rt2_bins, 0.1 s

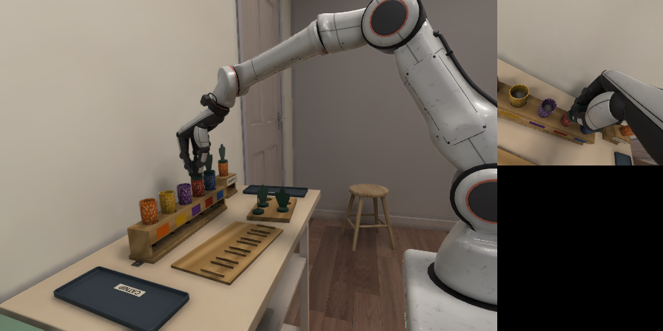R 766 -85 929, 1 2 -100, 100 -4 1, 0, tips 21 55 177, 33 74 178, 9 76 177, -14 61 80, -31 59 72. Base. Camera 227 621 1103, 44 -88 -19, -90 -44 -4

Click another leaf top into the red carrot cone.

0 128 128 129 128 128 128 255 128 128 128 128 129 128 128 128 128 128 128 128 128 128 128 128 128 128
